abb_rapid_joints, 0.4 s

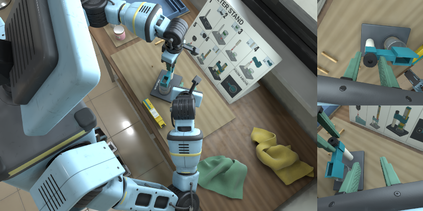R joints 49 41 -37 123 -133 71 17, 497 -144 156, 59 46 -67, 61 -79 0, 40. L joints 98 4 -85 68 -96 93 -5, 518 -15 142, 0 0 -100, -93 -37 0, 35. Torso joints 499. Base. Camera 148 -382 965, 23 28 -93, 79 -61 1
T_ROB_R: MoveAbsJ [49.1,41.0,-37.3,122.6,-132.8,71.2,17.5], vmax, fine, tool0;
T_ROB_R: g_MoveTo 40.4;
T_ROB_L: MoveAbsJ [97.6,4.3,-84.9,68.0,-95.7,92.6,-5.2], vmax, fine, tool0;
T_ROB_L: g_MoveTo 34.5;
Set_torso [499.0];
Set_base [0.0,0.0,0.0];

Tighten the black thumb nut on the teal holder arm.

T_ROB_L: MoveAbsJ [96.6,4.4,-83.2,68.4,-97.4,93.5,43.7], vmax, fine, tool0;
